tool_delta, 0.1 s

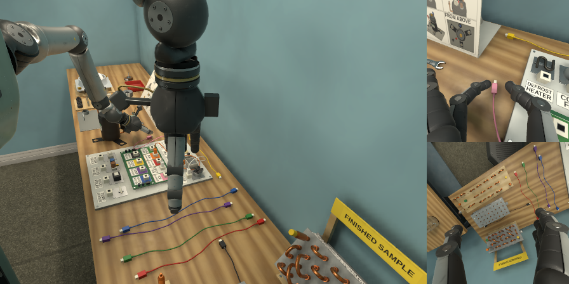R -42 285 370, 0 100 0, -2 0 100, 126, tips 0 -75 145, 23 74 147, 0 74 147, -23 74 147. L -306 746 1290, 50 65 57, 73 4 -69, 24, tips 0 22 145, 23 -103 129, 0 -20 146, -23 -101 131. Base. Camera 807, 3 53 85, 100 -5 0

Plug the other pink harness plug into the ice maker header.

R500500500500500500500 L497499503500500500502t500502500i500500500m500498500r500498498 B500500500
